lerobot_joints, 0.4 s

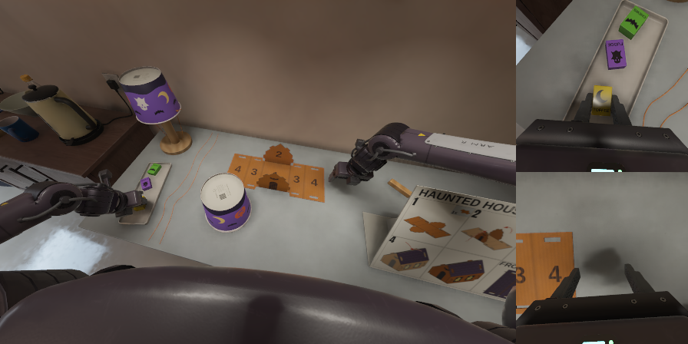R joints 99 52 -122 99 -56 -11 -42, 531 -286 41, 26 -5 -96, -5 -100 4, 80. L joints 98 109 -125 119 -43 -27 -67, 359 485 23, 38 17 -91, 41 -91 0, 31. Torso joints 696. Base. Camera 127 9 617, 58 6 -81, 10 -99 0
{"right_j1.pos": 99.4, "right_j2.pos": 51.9, "right_j3.pos": -122.2, "right_j4.pos": 98.8, "right_j5.pos": -56.0, "right_j6.pos": -10.6, "right_j7.pos": -42.3, "right_grip.pos": 72, "left_j1.pos": 97.8, "left_j2.pos": 109.0, "left_j3.pos": -124.8, "left_j4.pos": 118.9, "left_j5.pos": -42.8, "left_j6.pos": -26.8, "left_j7.pos": -67.2, "left_grip.pos": 29, "t1.pos": 696.0, "forward.pos": 0.0, "left.pos": 0.0, "turn_left.pos": 0.0}

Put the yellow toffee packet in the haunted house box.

{"right_j1.pos": 99.4, "right_j2.pos": 51.9, "right_j3.pos": -122.2, "right_j4.pos": 98.7, "right_j5.pos": -56.0, "right_j6.pos": -10.5, "right_j7.pos": -42.4, "right_grip.pos": 72, "left_j1.pos": 98.9, "left_j2.pos": 110.3, "left_j3.pos": -114.5, "left_j4.pos": 123.8, "left_j5.pos": -55.7, "left_j6.pos": -24.9, "left_j7.pos": -62.2, "left_grip.pos": 26, "t1.pos": 696.0, "forward.pos": 0.0, "left.pos": 0.1, "turn_left.pos": 0.0}
